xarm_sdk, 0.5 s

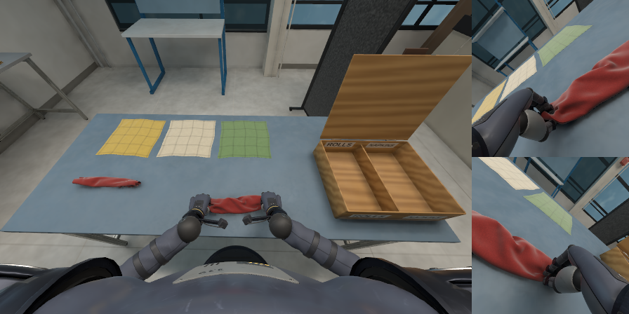R 356 -124 18, 10 0 -100, 100 -1 10, 0, tips 14 39 126, 22 51 126, 4 50 126, -13 47 121, -28 49 109. L 347 126 18, 10 0 -100, -99 1 -10, 0, tips 16 -42 121, 21 -57 124, 4 -58 124, -12 -56 122, -28 -58 109. Base. Head 0 54. Camera 123 0 715, 58 0 -81, 0 -100 0
right.set_servo_cartesian([356.4, -124.4, 17.9, 174.4, 0.0, 89.3])
right.set_gripper_position(0)
right.move_thumb(14.4, 39.2, 125.6)
right.move_index(21.5, 51.3, 125.9)
right.move_middle(3.7, 49.6, 126.4)
right.move_ring(-12.6, 46.8, 121.3)
right.move_little(-27.6, 49.1, 109.3)
left.set_servo_cartesian([347.3, 125.9, 17.7, -174.3, -0.1, -90.5])
left.set_gripper_position(2)
left.move_thumb(15.8, -42.3, 121.4)
left.move_index(21.1, -57.0, 123.8)
left.move_middle(4.1, -58.0, 124.1)
left.move_ring(-12.2, -55.8, 122.0)
left.move_little(-27.8, -58.0, 108.8)
base.move(0.0, 0.0, 0.0)
head.move(0.0, 54.3)

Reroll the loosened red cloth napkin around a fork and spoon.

right.set_servo_cartesian([365.8, -124.4, 48.6, 174.5, 0.0, 89.3])
right.move_thumb(16.4, 56.4, 119.6)
right.move_index(20.4, 41.5, 121.9)
right.move_middle(4.7, 44.7, 123.5)
right.move_ring(-12.5, 47.5, 122.0)
right.move_little(-27.9, 49.8, 109.3)
left.set_servo_cartesian([357.2, 125.8, 51.4, -174.3, -0.1, -90.5])
left.set_gripper_position(5)
left.move_thumb(16.7, -47.6, 120.8)
left.move_index(20.2, -51.9, 123.5)
left.move_middle(4.1, -55.7, 124.1)
left.move_ring(-12.2, -53.7, 122.0)
left.move_little(-27.8, -55.5, 108.8)
base.move(0.1, 0.0, 0.0)
head.move(-0.1, 54.3)
